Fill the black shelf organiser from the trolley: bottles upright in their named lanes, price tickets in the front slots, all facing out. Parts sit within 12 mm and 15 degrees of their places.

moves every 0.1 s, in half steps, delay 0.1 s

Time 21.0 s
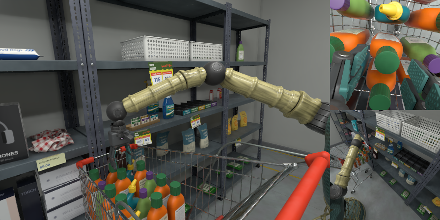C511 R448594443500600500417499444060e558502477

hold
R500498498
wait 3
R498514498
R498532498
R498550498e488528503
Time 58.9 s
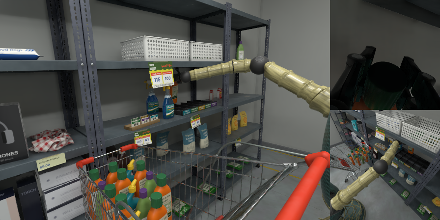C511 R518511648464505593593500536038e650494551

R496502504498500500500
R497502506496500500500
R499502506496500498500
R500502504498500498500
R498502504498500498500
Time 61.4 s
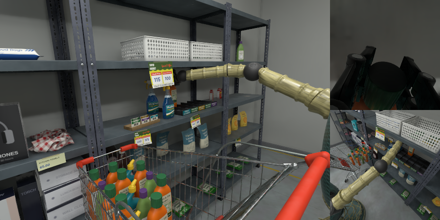C511 R514521659465524590593500536038e640504551

R501496494
hold
hold
hold
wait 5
R500498498500500500518
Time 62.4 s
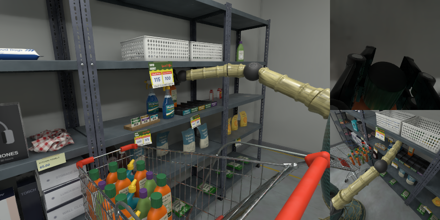C511 R514521659465524590593500536039e640504551

hold
hold
hold
hold
R505500485502500500500
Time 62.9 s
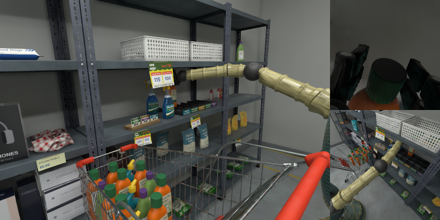C511 R514521659465524590593500536057e640504551

R511502469504500502500
R527500451506500503500
R544500437508500503500
R563498426511500505500e588448516
R578498418513500505500e600454518
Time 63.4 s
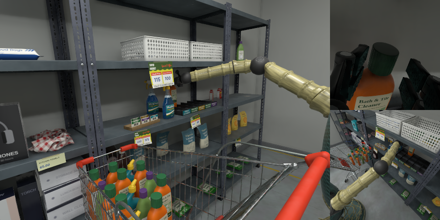C511 R520522649465519592593500536057e651495552

R588498415508500503500e602456514
R590500411e599460510
R590498409e595466507
R590500409500502498500e591472503
R590500411e589478501
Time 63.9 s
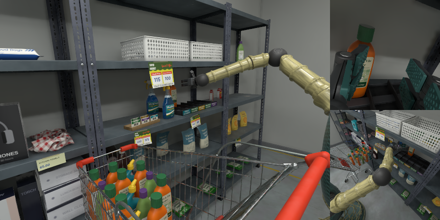C511 R546522622463512592593500537057e679483556

R590500411e586480500
R590496409498506498500e576480495
R590492409496512498500e559478488
R590490411492526497500e534468479
R592484411488540497500e507458467
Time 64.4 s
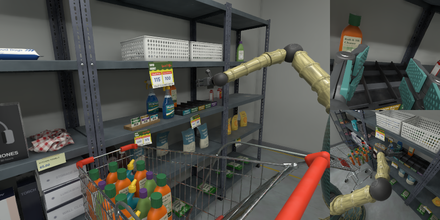C511 R571521597469514594595500531057e702477555

R588482411488542497500e497456464
R584486416488538497500e497464468
R568494435490530497500e500476478
R544500458494518499500e501486488
R522502478498510498500e499492494
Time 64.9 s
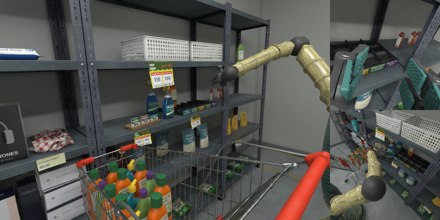C511 R593518577499523597600501501057e705468547

R507500491
hold
R500500500
hold
hold
R498500498
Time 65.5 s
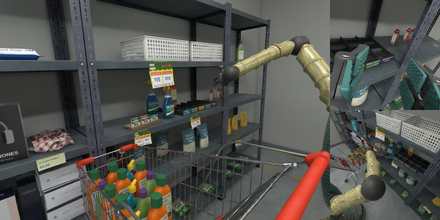C511 R595518575502524597600500498057e705467547

R496502498
hold
hold
hold
B500500504
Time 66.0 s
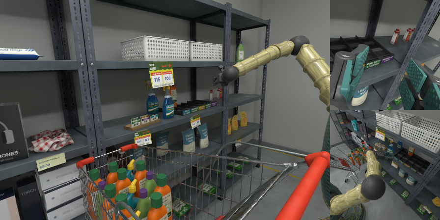C511 R594519575502524597600500498057e704467547

B500500514
B500500528
R494500497 B500500541
B500500552
B500500561
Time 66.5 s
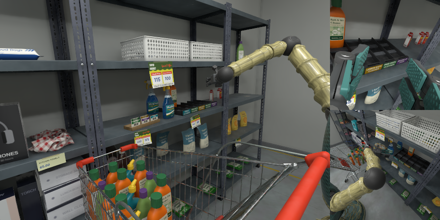C511 R580519566494524597600500506057e692467547

B500500567
R498498496 B500500572
B500500573
B500500571
B500500566
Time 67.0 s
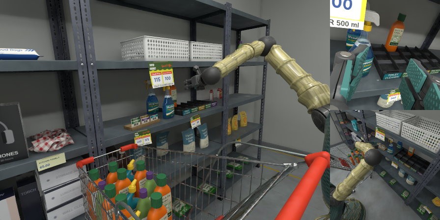C511 R539519531470524592595500531057e652467541

R502500500 B500500559
B500500550
R502500502 B500500538
B500500525
B500500512
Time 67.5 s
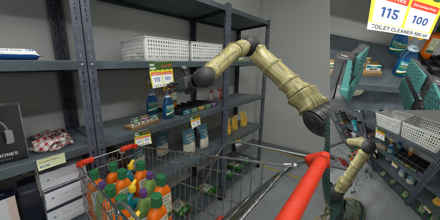C511 R514519495451524584586500550057e622467529

R502498504
hold
hold
hold
R496504482500502500500
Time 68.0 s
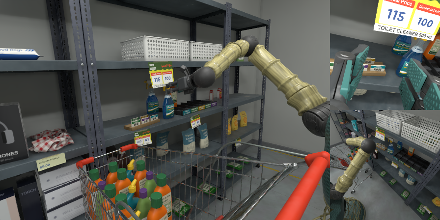C511 R512519492449524583585500553057e619467528

R492512463498504498500
R485522431496506498500
R481530405496508498500e426490423
R477536390496510496500e413496408
R475540386494512497500e412500400
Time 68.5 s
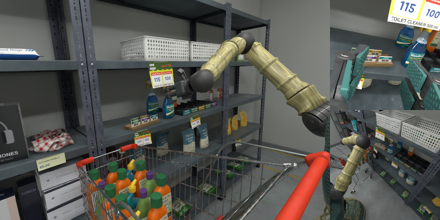C511 R509524475454527585588500548057e608465515

R475540384494512497500e416506398
R475540386494510497500e422514399
R475540386494510497500e428518398
R475538384494510499500e432524398
R477538382494510499500e436530398
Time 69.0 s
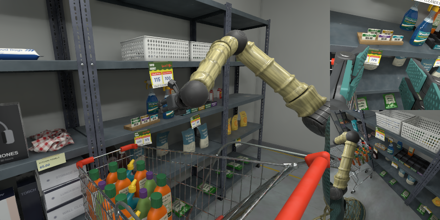C511 R502536443465534587593500537057e586467487

R477540384494510499500e442534397
R475540386494510499500e446538399
R475540388494510497500e454538394
R478544396494510499500e473524382
R480546399494508501500e481524385
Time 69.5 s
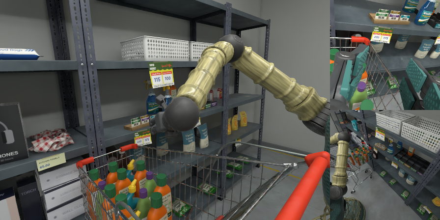C511 R495546414474539588596499528057e569477457

R483560405494506501500e490524378
R484580417494506499500e507514361
R490598435496504498500e518512358
R496608456498502500500e506530393
R500616476e484552441
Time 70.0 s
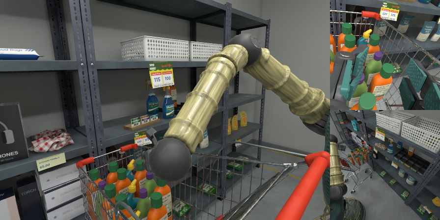C511 R491569389482543589598499520057e568483420

R499620490e471562471
R501614490e470566479
R505598487e476560480
R505574491e483544486
R502550498e487530493
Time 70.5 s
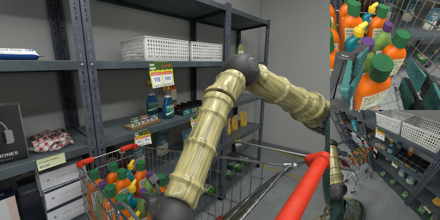C511 R491597385482543588598499520057e562500408

R500526500
R500508500
R500500500498500500500
hold
hold
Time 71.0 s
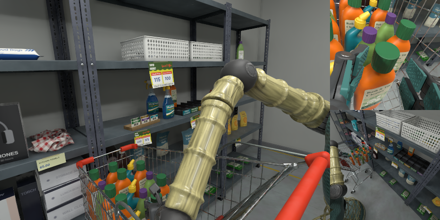C511 R491604385482544588598500520057e560504407

R499500508504500502500
R496504522508500503500
R492508537512500503500
R488512547516500502500e494516499
R488512547518500502500e492520499
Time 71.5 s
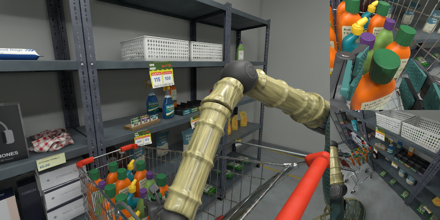C511 R490606391481537591598500520057e560505407

R490510543517500504500e494516499
R493506535512500503500e496510498
R497506526510500501500e496510498
R498504516506500501500
hold
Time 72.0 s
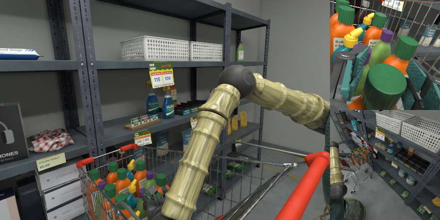C511 R487608401481525595598500520057e558509407

hold
R502500498500500500460
R500500500500500500460
R500500500500500500460
R500498500500500500490
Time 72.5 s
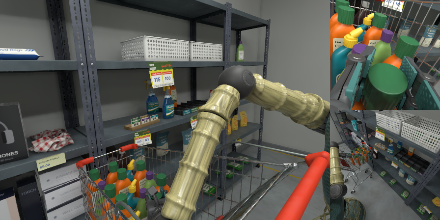C511 R487608401481524595598500520038e558509407

R500498500500500500490
R500498500500500500490
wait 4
R500482500
R500462500
R502434500e515456513
R502410500e522442518
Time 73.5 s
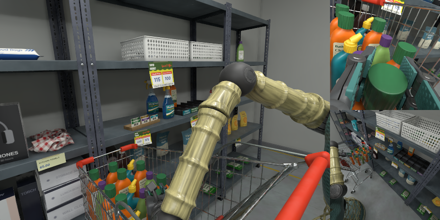C511 R487605401481524595598500520038e560507407

R500390500e530428517
R502376498e536424515
R502370498e540424516
R500370500e542428516
R500370502e542432516
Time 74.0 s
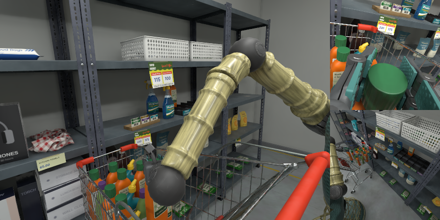C511 R487571401480525595598500520038e568488411

R502372500e542438516
R500372498e542442514
R500370500e554440493
R500370502e564440480
R507372505500498502500e558446496
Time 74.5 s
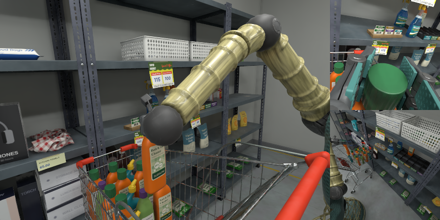C511 R487540401481525595598500520038e581470414

R515382529500494502500e555438531
R524402564500490500500e560430559
R535436593500486500500e564428580
R542468604500484500500e565432592
R540488599500484498500e559446589
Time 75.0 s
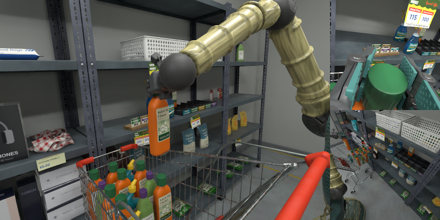C511 R493511417472524593596500529038e598452425

R535496587498486498500e550458584
R537496587498488500500e540470601
R542494600500486500500e549470616
R545496616500482498500e566472618
R548494618500482500500e576476617
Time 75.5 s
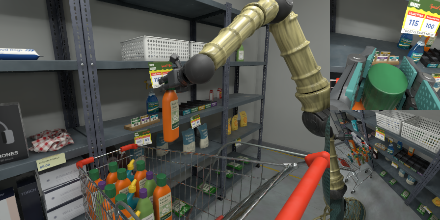C511 R504511444458524587590500544038e612440452

R549494614498482500500e580484617
R547496614498484498500e584490620
R542496606500484498500e579500611
R532496579500488500500e561506587
R523496552500492500500e539514575
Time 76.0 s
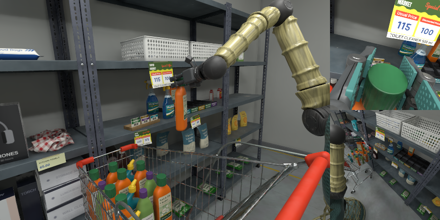C511 R516510476443524579581500558038e634436484

R518496538500494500500e520534601
R518496542498494500500e509558630
R519500550498494500500e505574638
R519500548500494500500e507586636
R518496544502492500500e509594630
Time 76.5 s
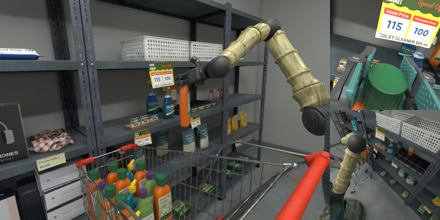C511 R521510487439525575577501563038e641448515

R518496544500492500500e512600621
R519498546500492500500e511606611
R519498546500492500500e514614603
R521498550500492500500e517622597
R523496552500492500500e521628590
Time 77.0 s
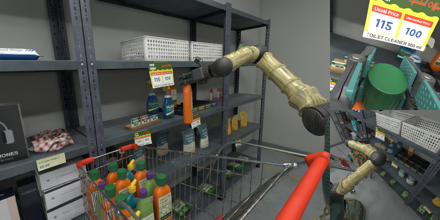C511 R526509502432525569572500570038e644477548

R521496552500492500500e522630580
R521498552500492500500e521632568
R523498556500492500500e524638560
R526496558500490502500e527642552
R526496560500490502500e528640541
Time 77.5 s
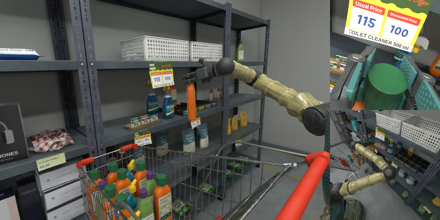C511 R533509518427525563565500576038e650515570

R523496554500492500500e523620528
R518498542500494500500e516596517
R512496525502496500500
hold
hold
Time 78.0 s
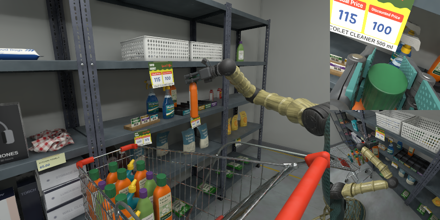C511 R537509531423524558560500580038e656545577

hold
hold
hold
R501496494498500500500
R500496496
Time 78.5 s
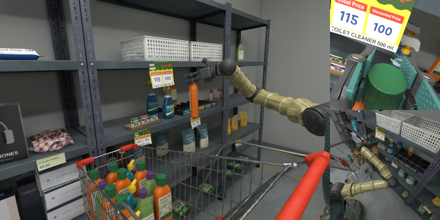C511 R538509529423524559560500580038e656544577

R500498498
hold
hold
hold
R502496498 B500500494
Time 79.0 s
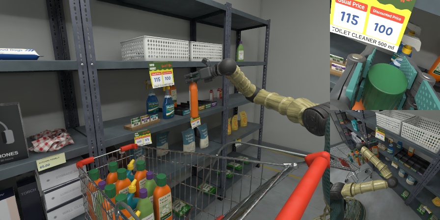C511 R537509529423524558560500580038e656544576

B500500483
B500500469
R506496501 B500500457
R506496501 B500500446
B500500438
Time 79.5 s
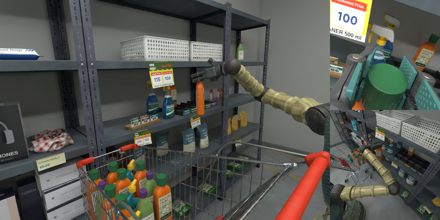C511 R553509546429524567569500573038e672544579

R504496498 B500500432
B500500428
B500500427
B500500428
R502494496 B500500433
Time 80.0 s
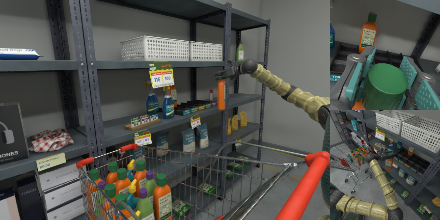C511 R599509578450524583585500552038e722545578

B500500440
R497496494 B500500449
B500500459
R495496494 B500500471
R495496494 B500500485
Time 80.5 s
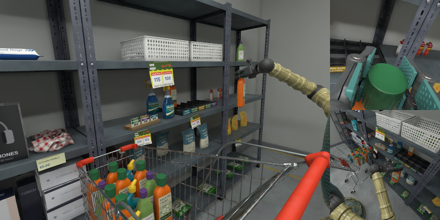C511 R636509593466524591594500535038e761544568

R493496495
hold
hold
hold
hold
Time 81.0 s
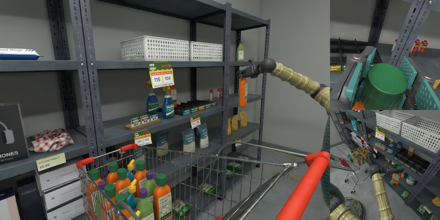C511 R640508593469524592595500532038e765543566

hold
hold
hold
hold
hold
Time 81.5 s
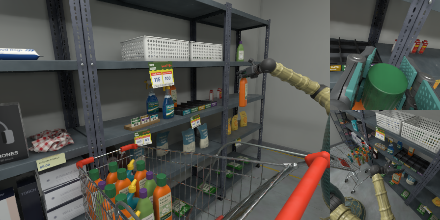C511 R640509594469524592595500532038e765544566

hold
hold
R491498513
R474496527
R453494551e478464506
